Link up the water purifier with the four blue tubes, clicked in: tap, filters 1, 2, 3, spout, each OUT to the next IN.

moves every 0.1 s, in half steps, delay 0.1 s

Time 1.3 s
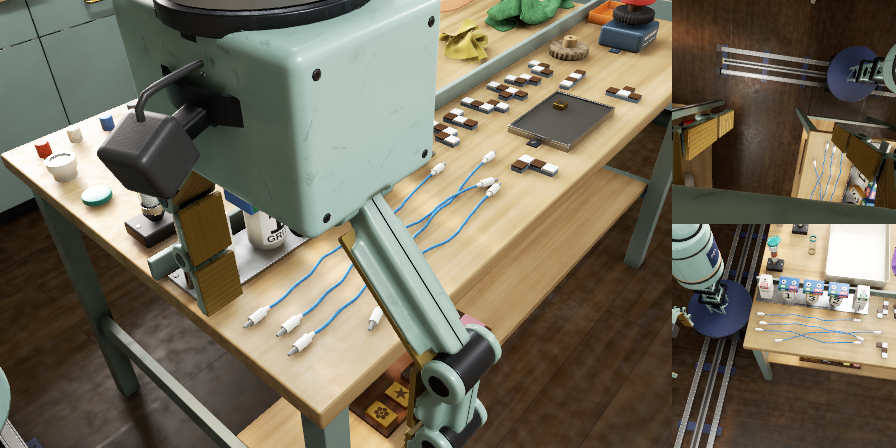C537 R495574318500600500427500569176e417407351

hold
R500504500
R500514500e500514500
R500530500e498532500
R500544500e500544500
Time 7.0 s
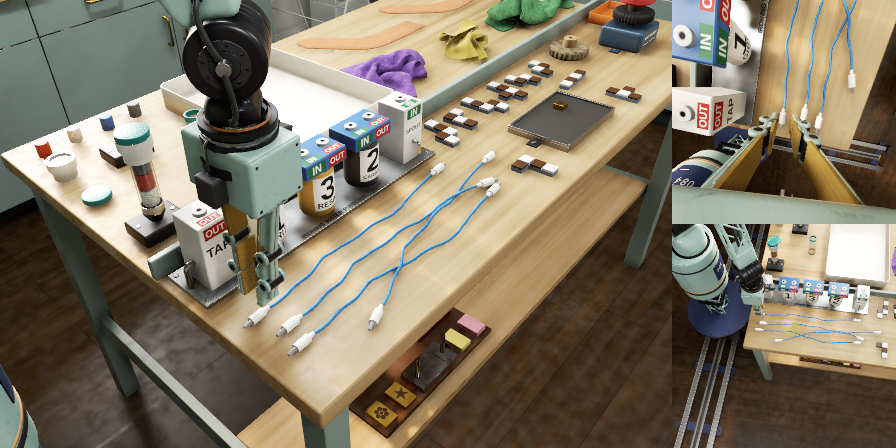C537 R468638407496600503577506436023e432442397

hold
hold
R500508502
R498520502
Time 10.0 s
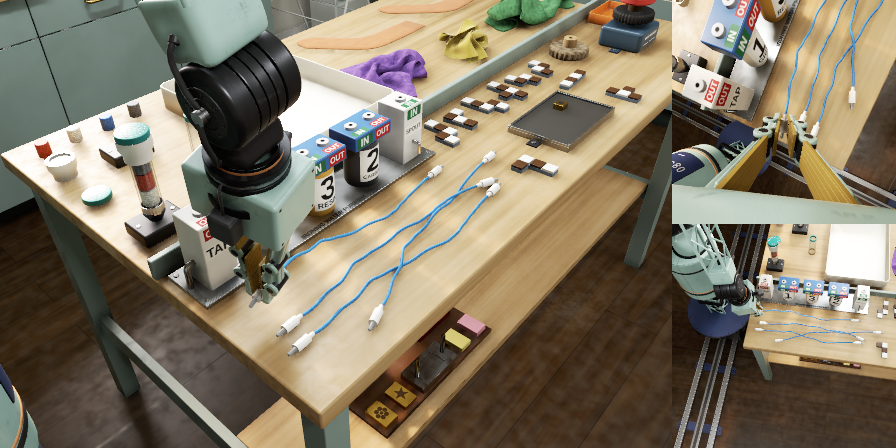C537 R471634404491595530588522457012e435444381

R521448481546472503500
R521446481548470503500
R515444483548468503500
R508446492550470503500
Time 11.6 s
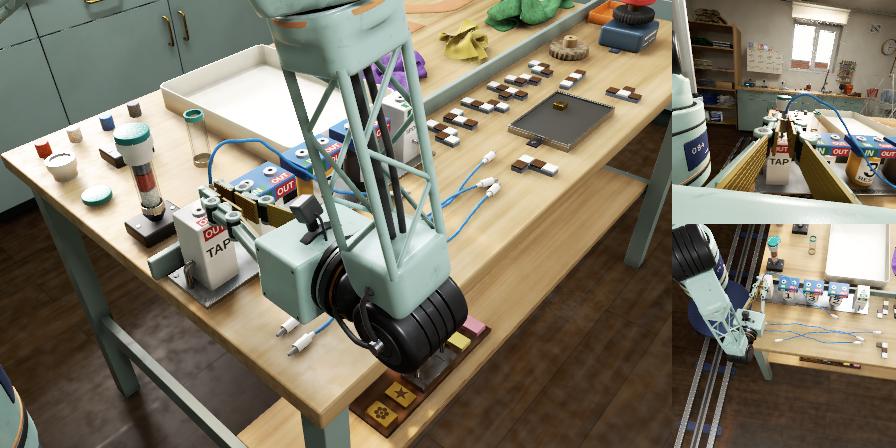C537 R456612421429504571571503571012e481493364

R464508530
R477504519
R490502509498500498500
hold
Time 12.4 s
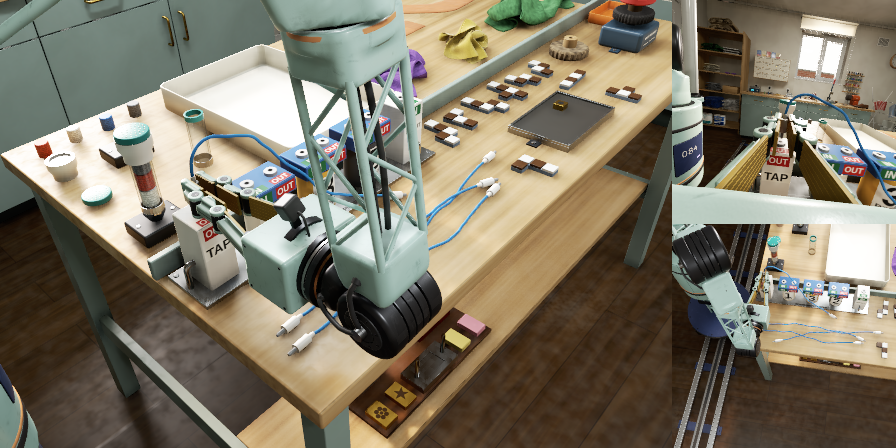C537 R449613428427500568568500573012e485498372

R498510500502500502500
R500512500
R500514500
R500512500
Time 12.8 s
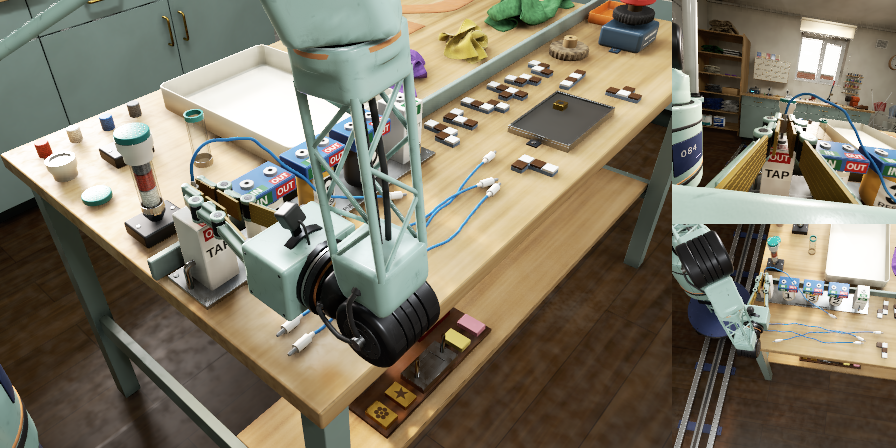C537 R449615428427498568568500573012e487501372

R500508500
hold
hold
R500510500
R500516500
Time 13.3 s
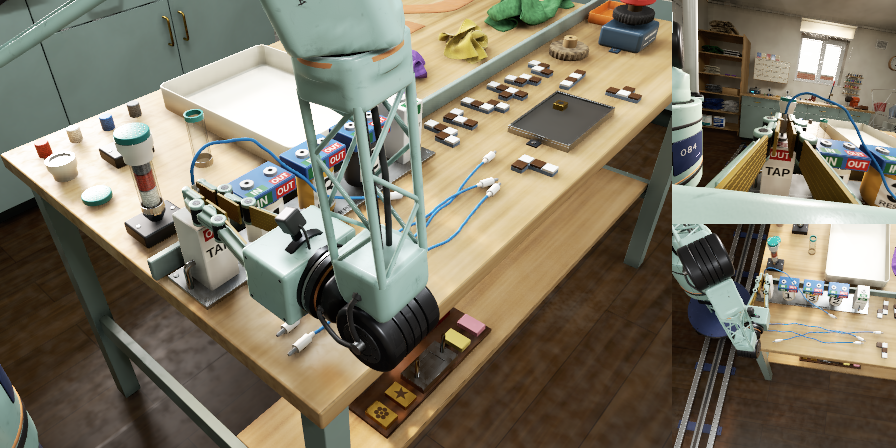C537 R449616428427498568568500573012e488502371

R500520500
R500522500
R500524502
R498522502
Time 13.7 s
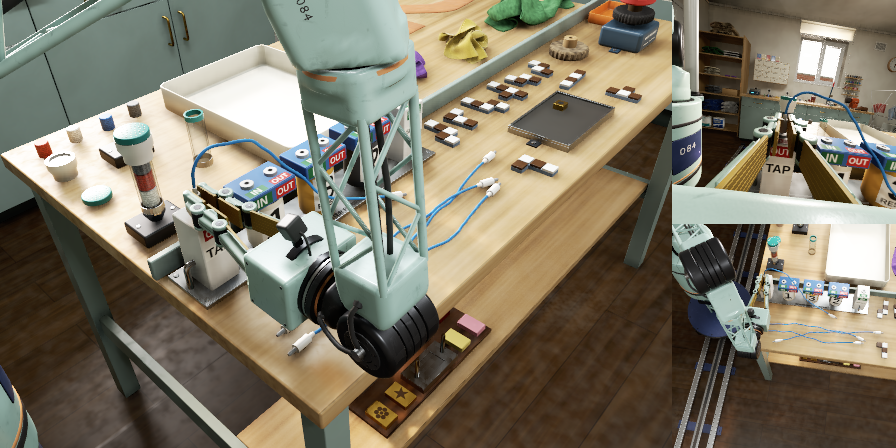C537 R449618427427496568568500573012e489505371

R498520502
R498522502
hold
hold
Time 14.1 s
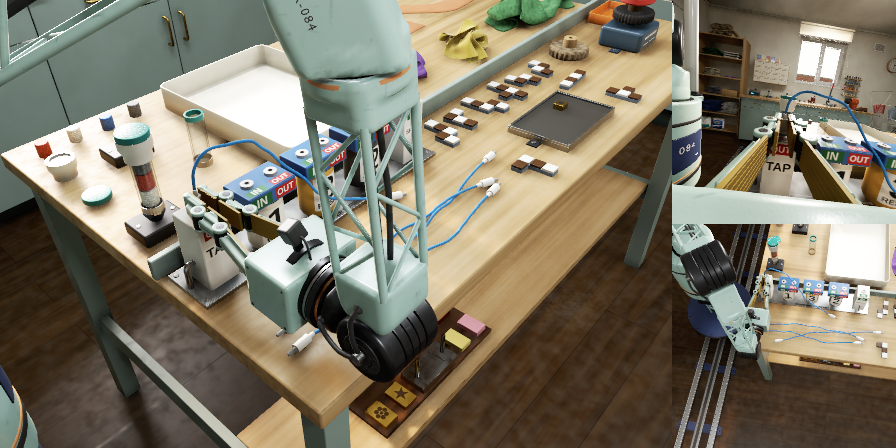C537 R449619427427495568568500573012e490507371

hold
R500512500
R500504500
R500498500
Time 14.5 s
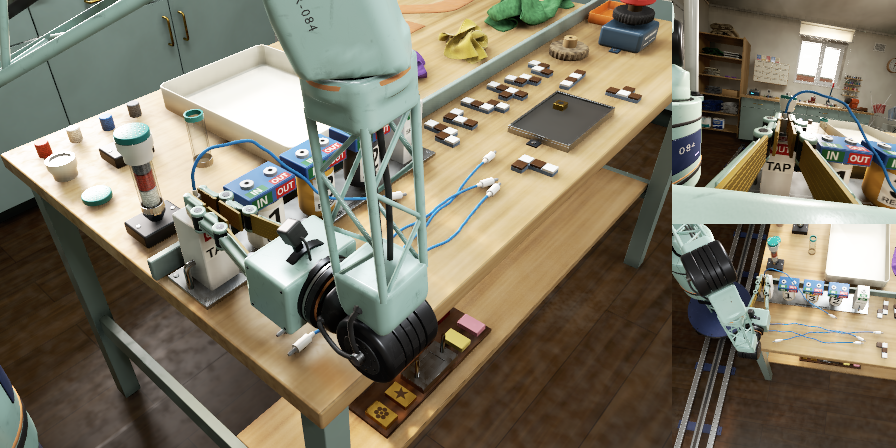C537 R449619428427496568568500573012e490506371

R502494500
hold
hold
R500500500
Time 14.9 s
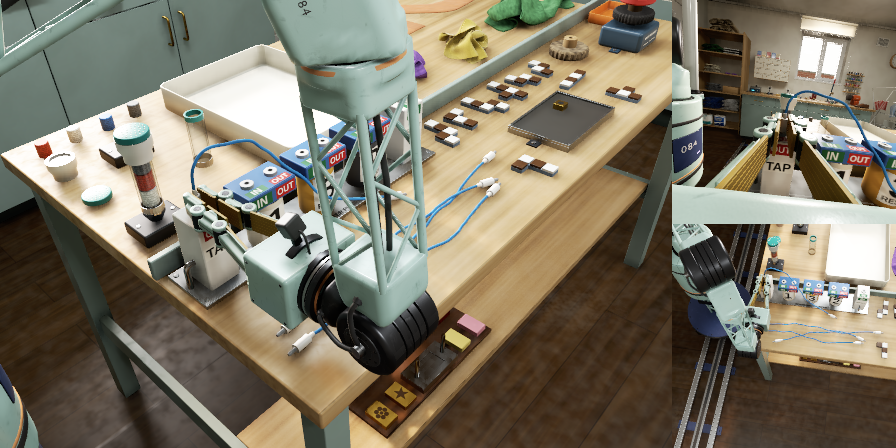C537 R449619428427499568568500573012e488504372

hold
hold
hold
R500500500500500500511
R502498498
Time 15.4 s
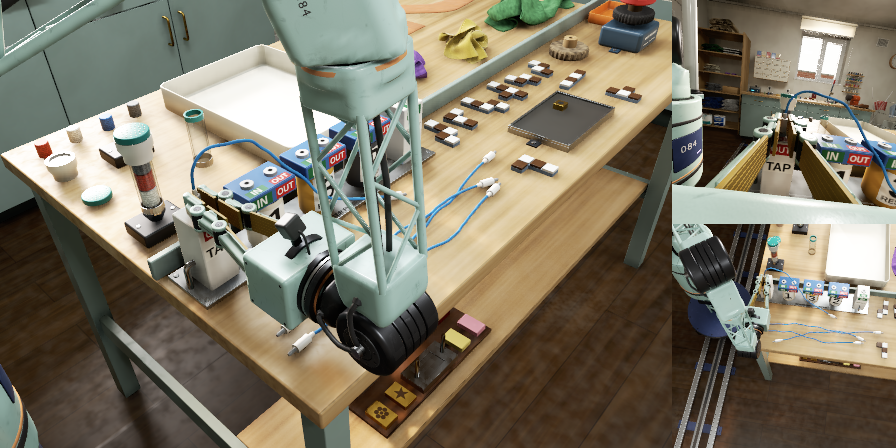C537 R449619428427499568568500573012e489504372

R502496498
hold
hold
hold
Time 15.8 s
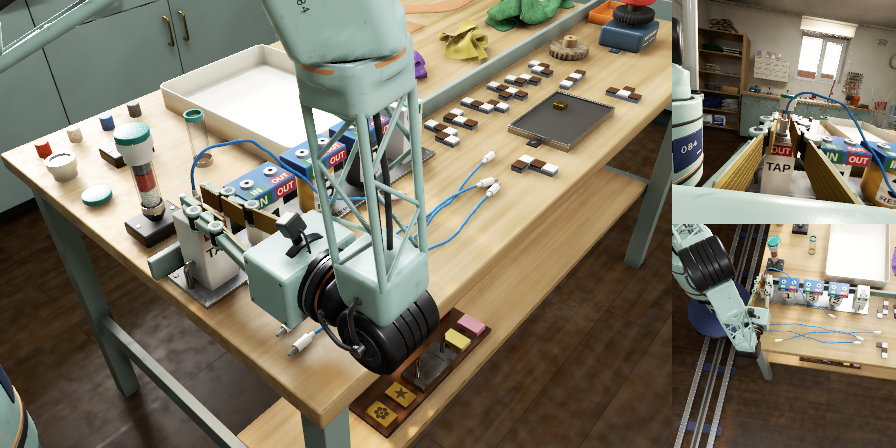C537 R449618427427499568568500573023e488503371

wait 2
R512500491
R527500484500498498500
R553496483497492486500
R574494492496484470500
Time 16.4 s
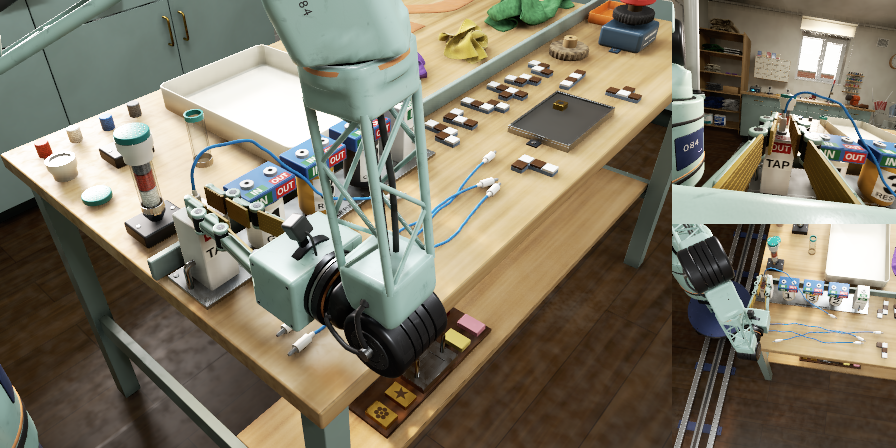C537 R452618426427499568568500573023e488504370

R579494510496476460500
R572498530494474456500
R567500542493474452500
R563502547495474452500
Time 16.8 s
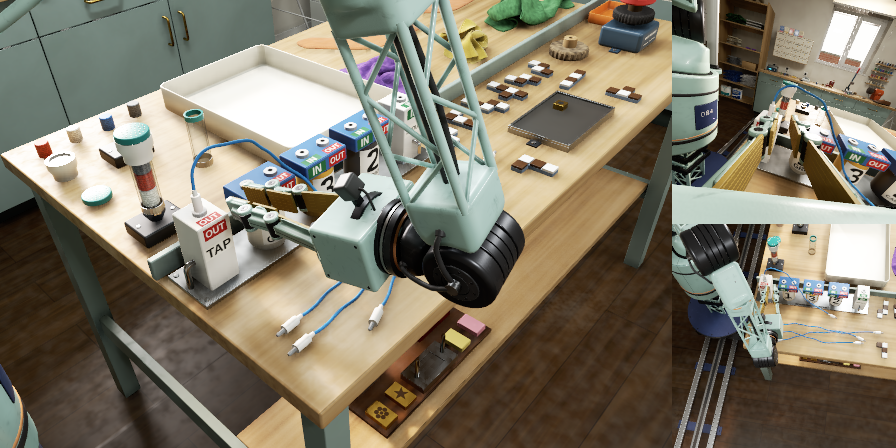C537 R468617427419522555553486583023e483493381

R561506553495474452500
R559508555495474452500
R555510555493476450500
R555512557493476450500
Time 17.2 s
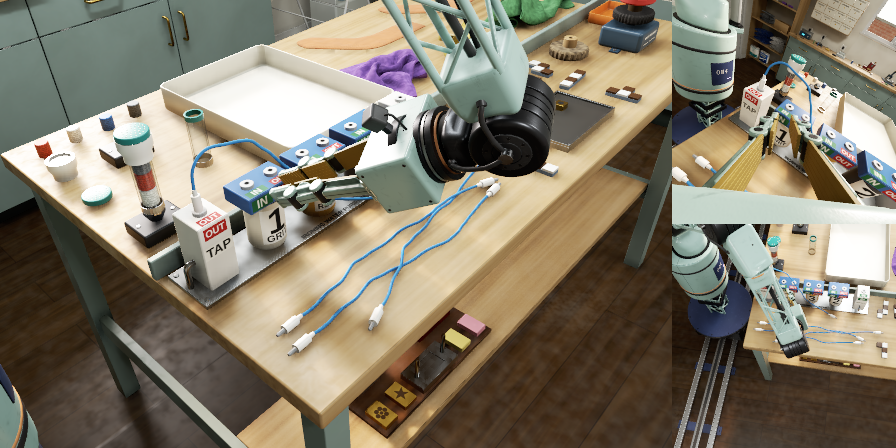C537 R481618438422551537528475593023e475483398

R553512559495474450500
R553516559495474448500
R551516559495474448500
R551518559495474448500
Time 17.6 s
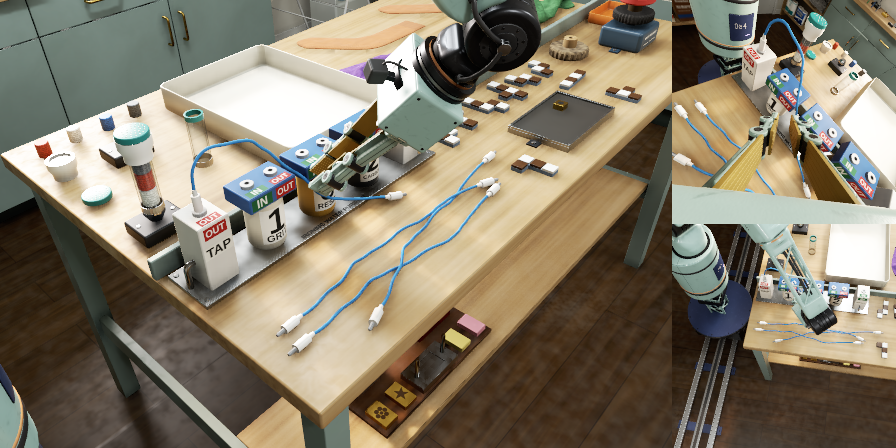C537 R493622450439576520499474597023e464473412

R552522561493474448500
R549522559493474448500
R549524559495474448500
R549528557497474448500
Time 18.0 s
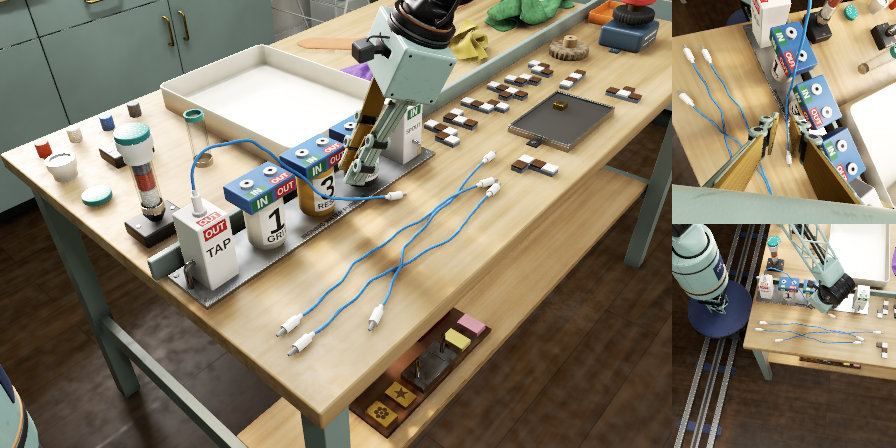C537 R504626462466594506472484595023e453466425

R547532555497478454500
R543534552498482462500
R536536540499490476500
R526530529499496488500
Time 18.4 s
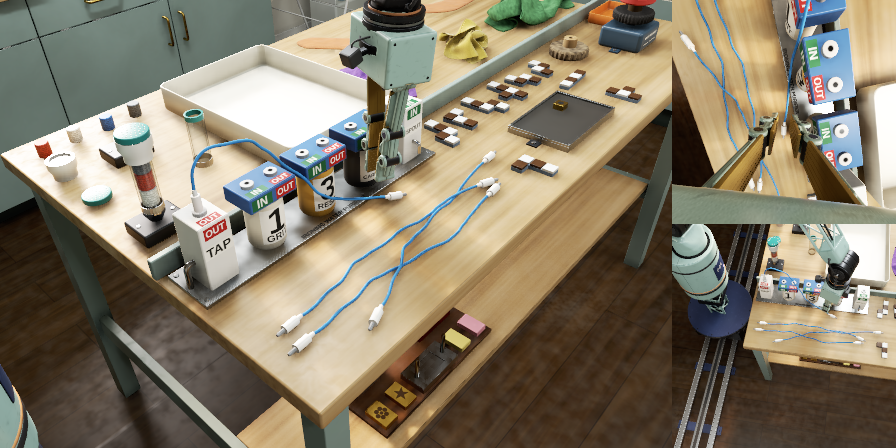C537 R514633474495600500453497588023e446464436

R517520515
R506510508
R502504502
hold
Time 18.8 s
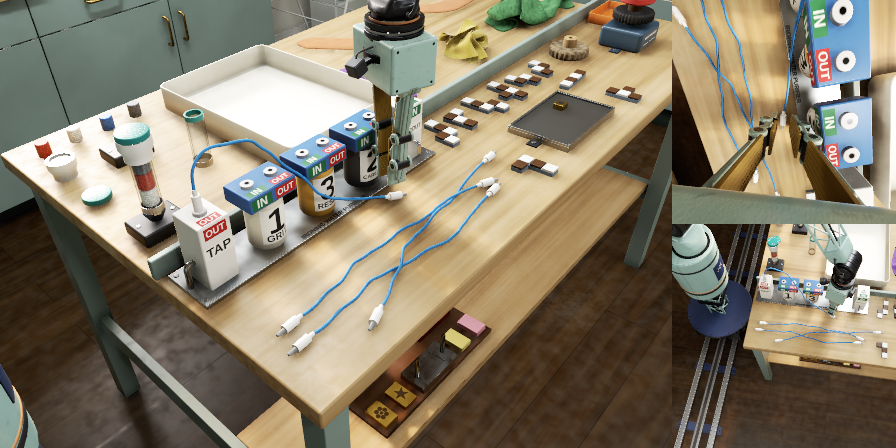C537 R518638478499600499452500588023e448467439

hold
hold
R500508500
R502520500500496500500
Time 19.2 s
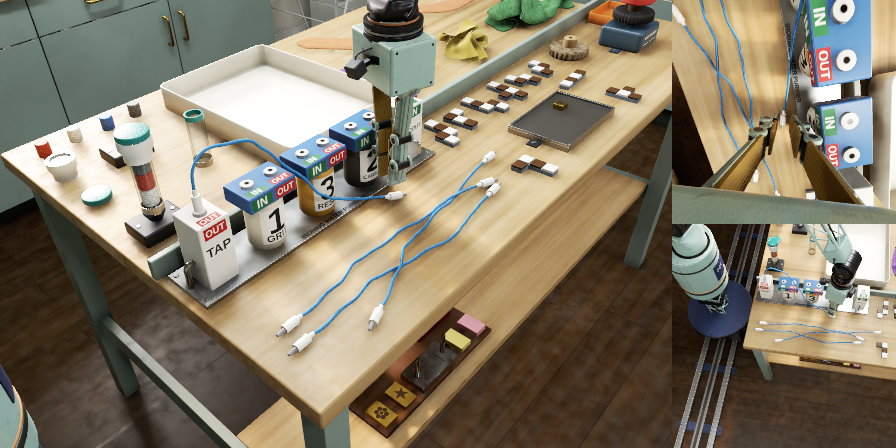C537 R518638478500600500452500588023e448467439

R502536500500492500500
R502544500502490498500
R500542500
R500534500500498500500
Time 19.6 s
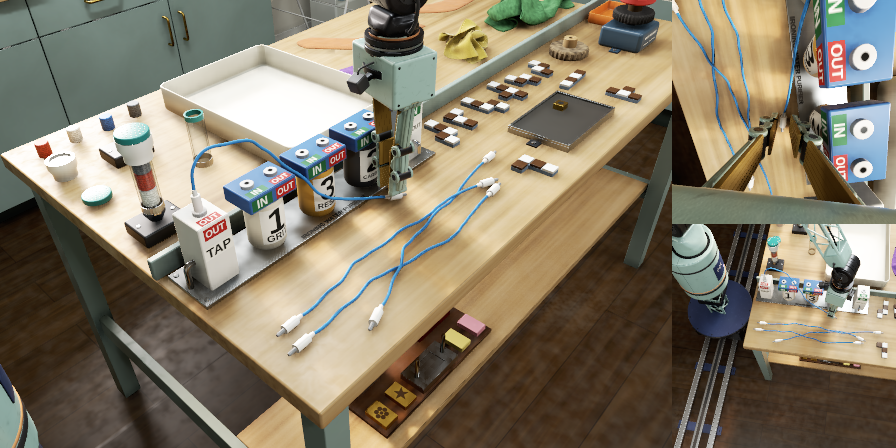C537 R519645478500600500447500585023e451471441

R500522500
R500512500
hold
hold
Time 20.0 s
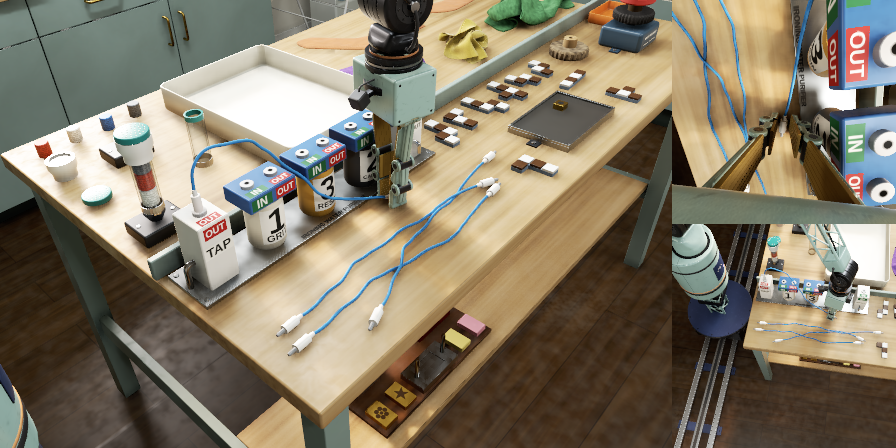C537 R519650478500600500447500584023e453474442

hold
R500500500500500500477
hold
hold
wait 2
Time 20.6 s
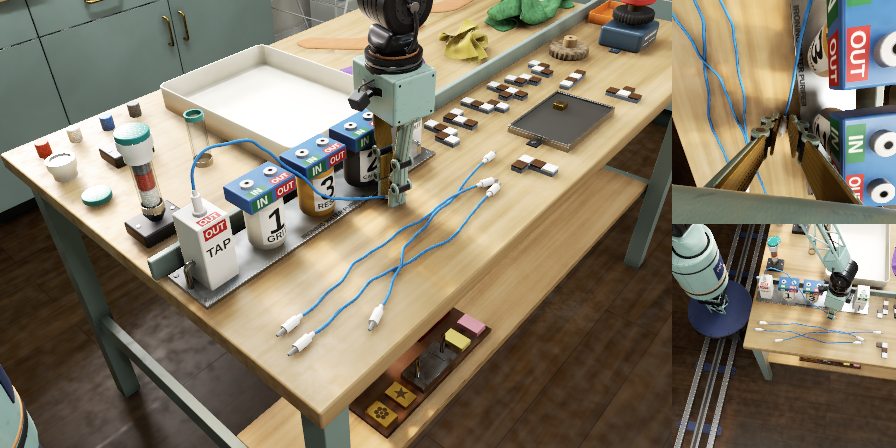C537 R519650478500600500447500585013e453474442

hold
hold
hold
R500484500
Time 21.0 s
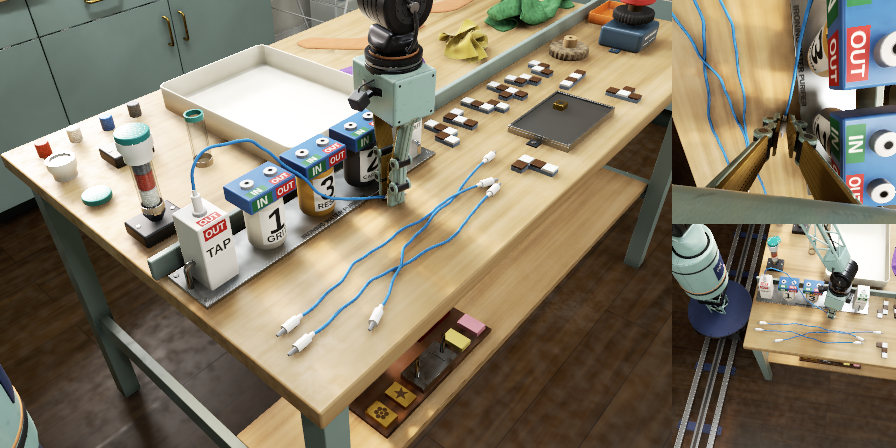C537 R519650478500600500447500585011e453474442

R500468498500502502500
R498450496501512518500
R500440496500522534500
R500438496501528544500
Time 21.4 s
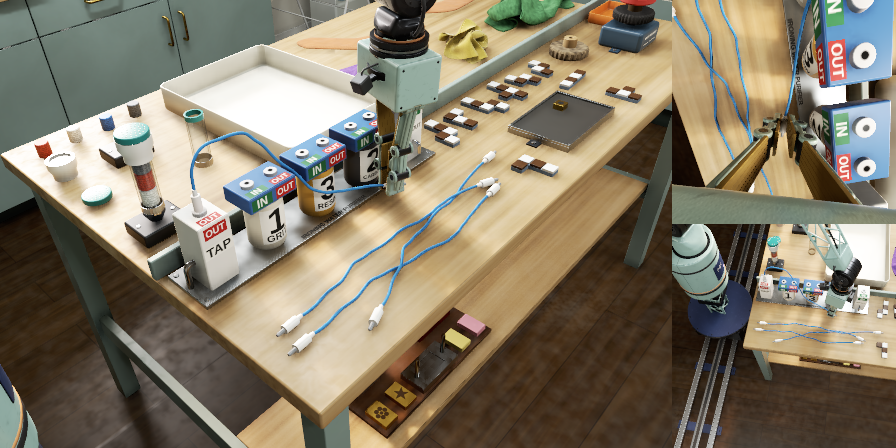C537 R518642478493600500452496588011e452472440

R498442494501532548500
R493448490503532550500
R489450487503532550500
R485450485503532550500
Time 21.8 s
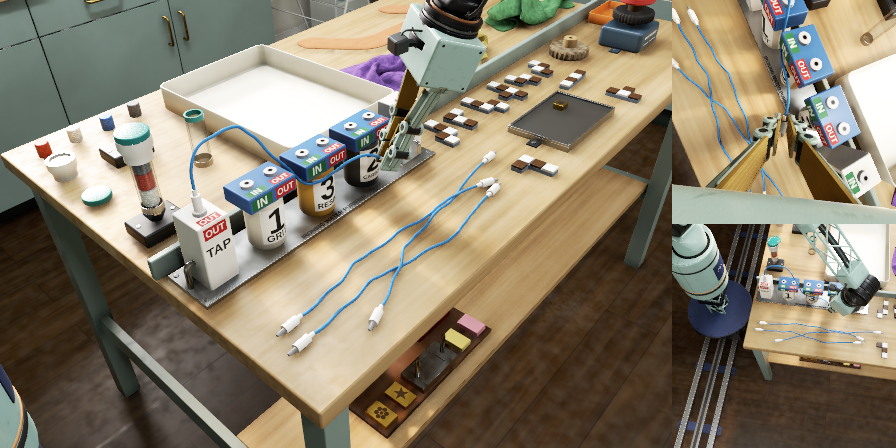C537 R517629476462592506477484596011e462479434

R483452483503532550500
R481456479503530550500
R479458475503532552500
R474462473503532552500
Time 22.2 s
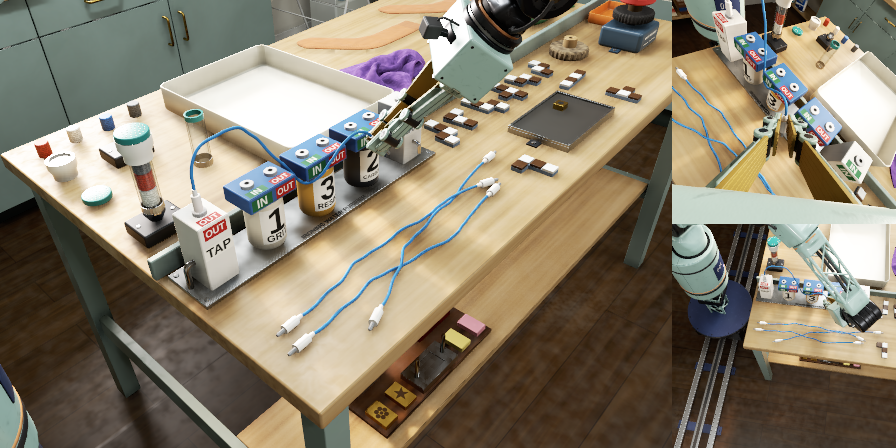C537 R513619472437575518506481598011e472489426

R470464472503532552500
R466466470503532552500
R464470468503532550500
R462474468503532550500
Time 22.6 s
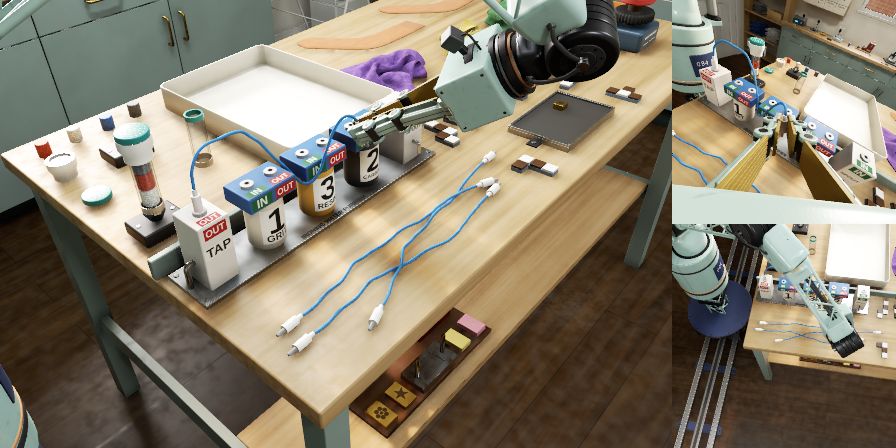C537 R507611466422550537535487593011e481497415

R454476463503530548500
R435478452502520536500
R415480443501510520500
R403488443498502508500
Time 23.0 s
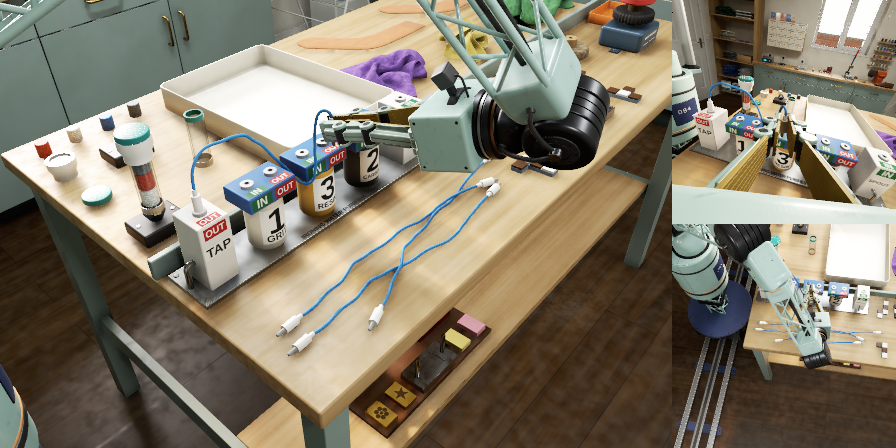C537 R494607457420526554555498583011e484498402

R399500446
R403514457
R412522469
R431524484
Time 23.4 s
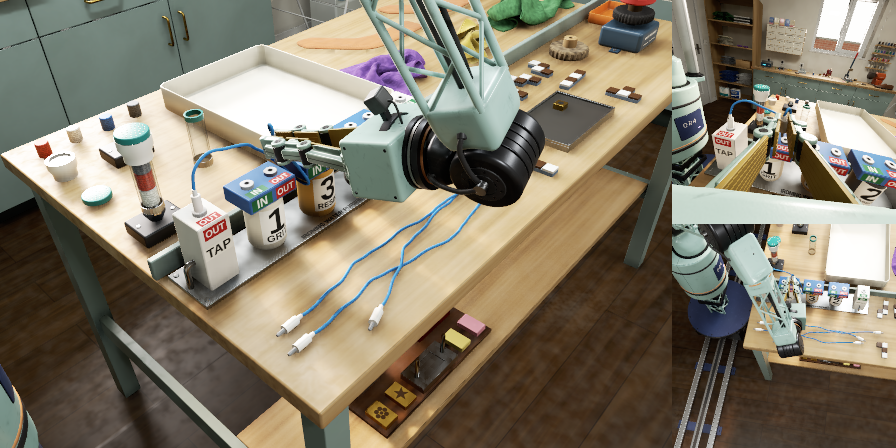C537 R473608447420524555557499582011e479488395

R452522493
R472516498
R486508499
hold
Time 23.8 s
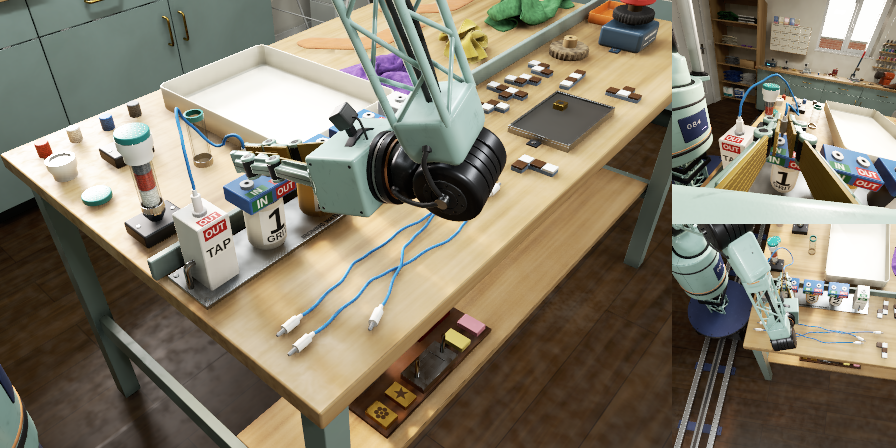C537 R464612446419525553555500583011e478486395

hold
hold
hold
hold
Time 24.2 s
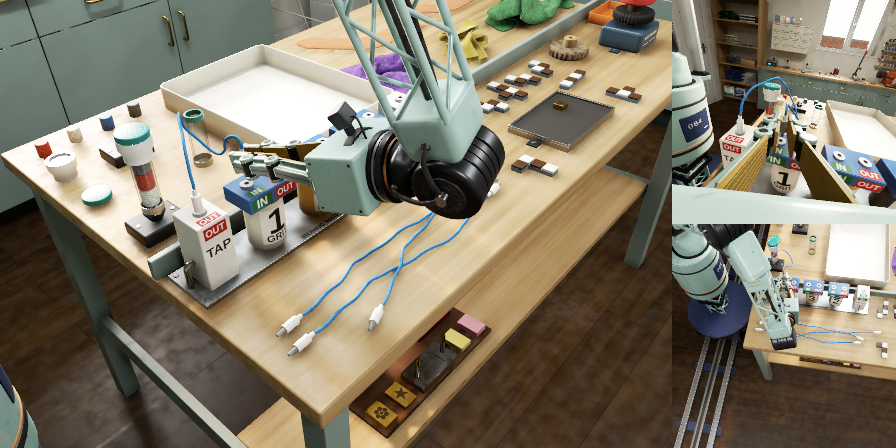C537 R464612446419525553555500584011e477486395

hold
hold
hold
hold
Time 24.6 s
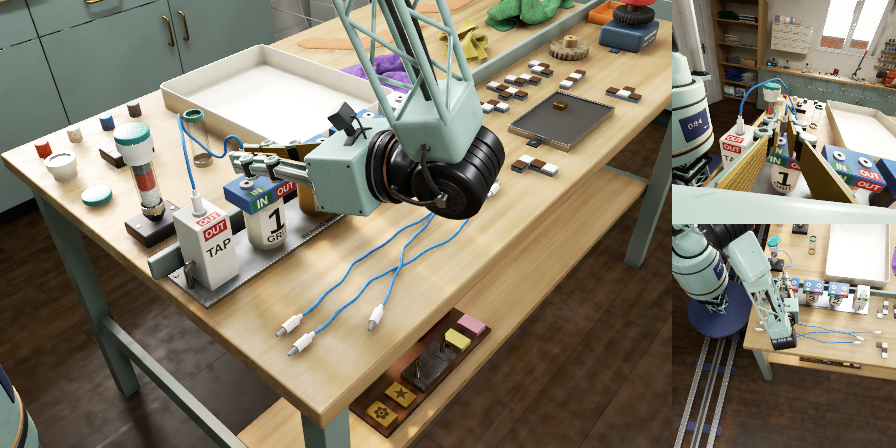C537 R464612445419525553555500584011e477486395

R500506500
R500510500
R500512500
R498512500
R500514500
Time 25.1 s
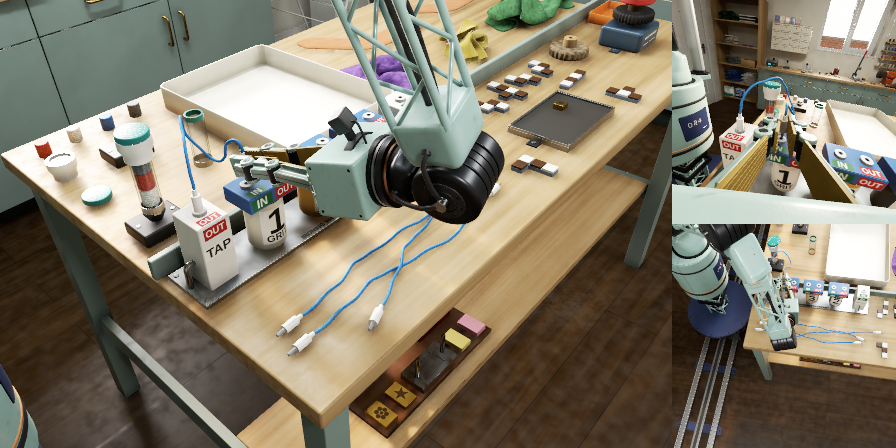C537 R464613445419525553555500584011e478488395

R500512500
R500508500
hold
hold
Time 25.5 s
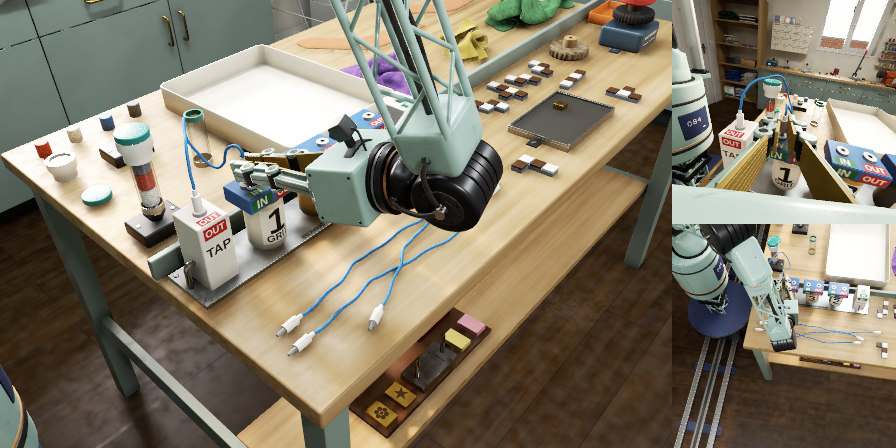C537 R464615445419524553555500584011e480489395

R500510500
R500516500
R500520500
R500522502
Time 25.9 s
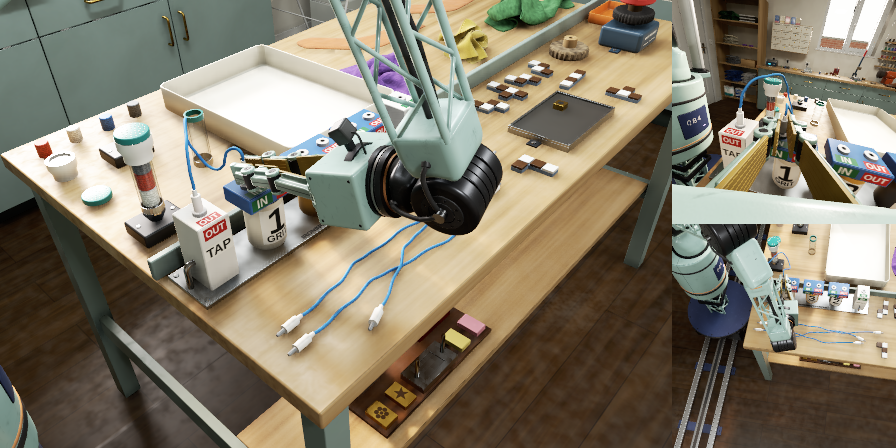C537 R464617445419524553555500584011e480490395

R500524502
R500524502
R498522502
hold
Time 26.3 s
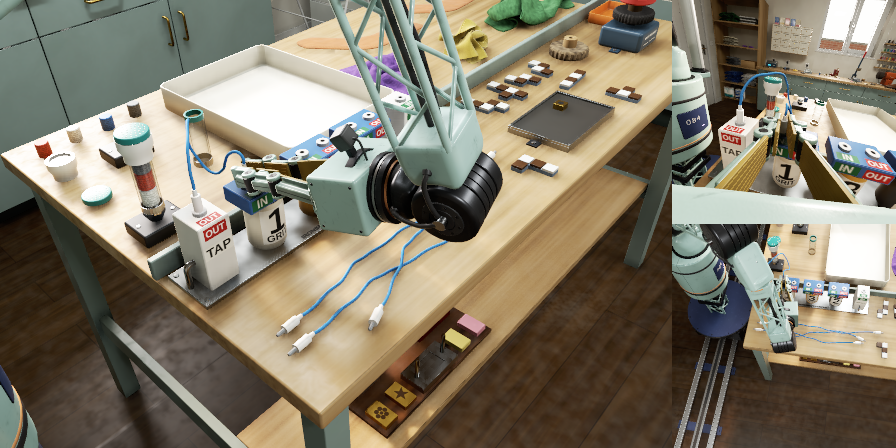C537 R464618445419523553555500584011e482492395

hold
R500514502
R500506502
R500500500
R500496500498500496500
hold
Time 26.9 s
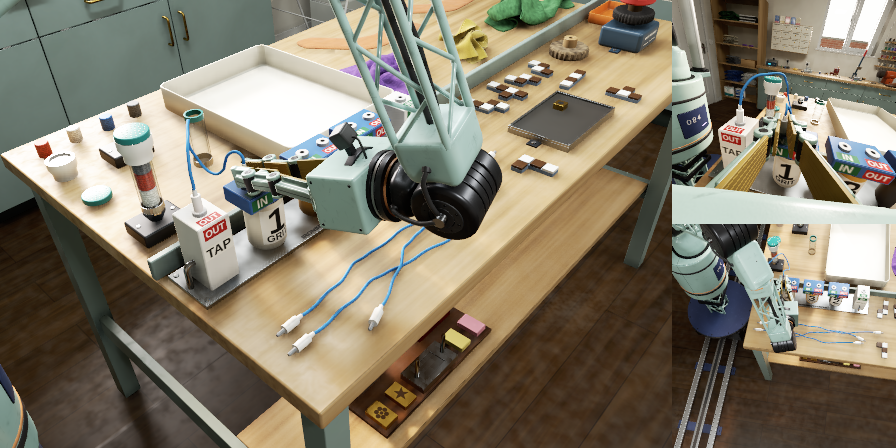C537 R463618445419524553555500584011e481491395

hold
R502496500500500502511
R502498500
hold
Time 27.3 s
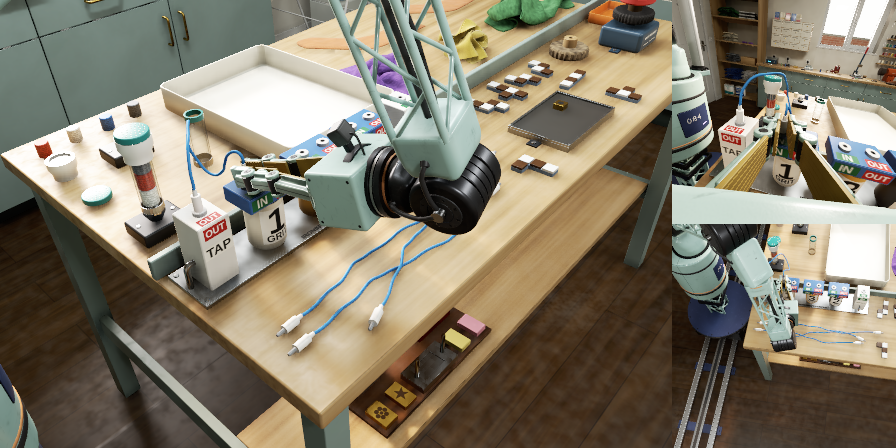C537 R463618445419526553555500584011e480490396

hold
R500502500
hold
hold
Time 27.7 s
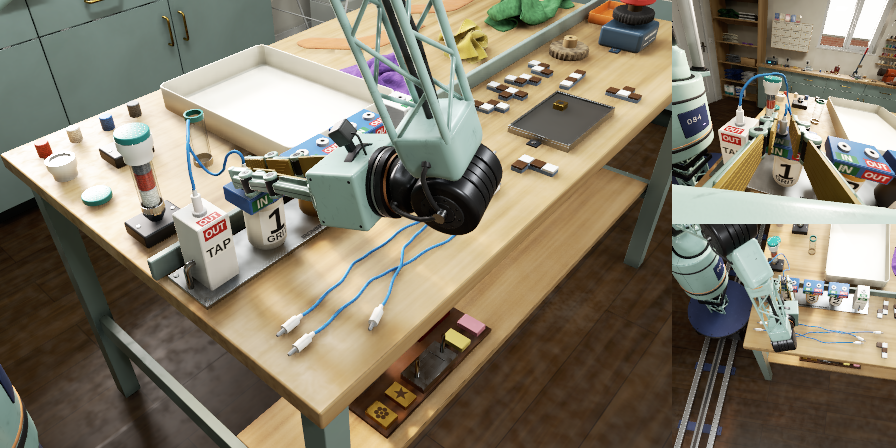C537 R464618445419525553555500584023e480490396

hold
R514500491500502498500
R527498480498504494500
R536496470479508489500
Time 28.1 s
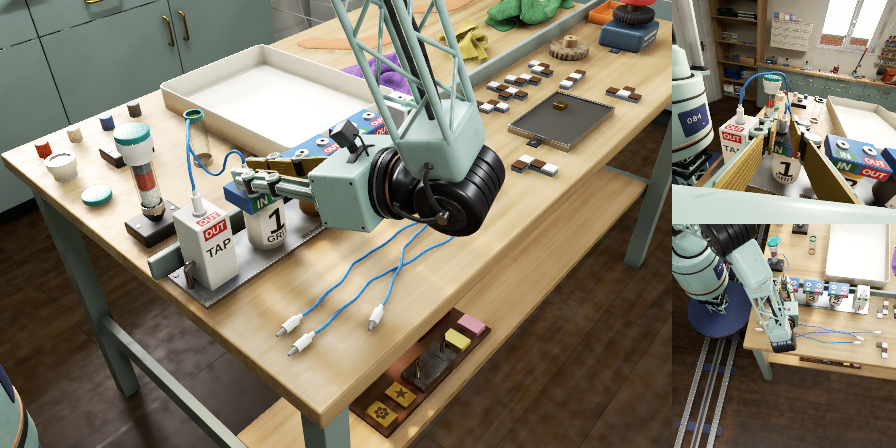C537 R466618444420526554555500583023e480490395

R536496468459512484500
R530496468449514483500
R524498473445514483500
R520498473445516481500
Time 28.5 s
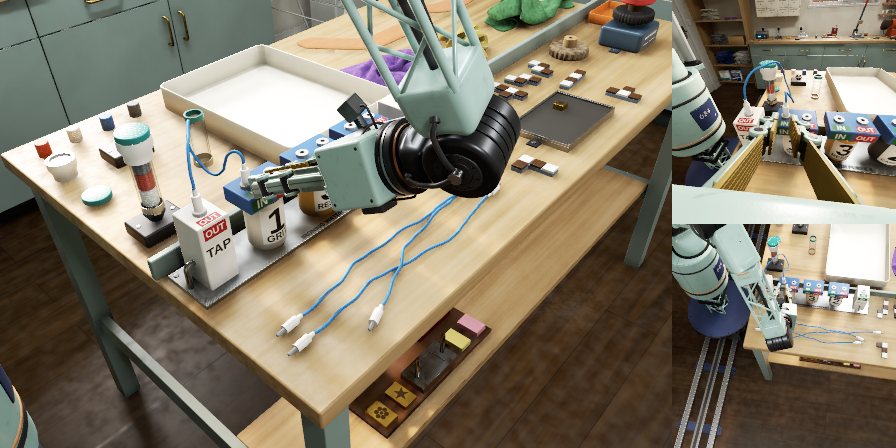C537 R473617437428548550564518575023e472478391

R518498471445520481500
R516500469447524481500
R516502469449528481500
R512502467451530481500
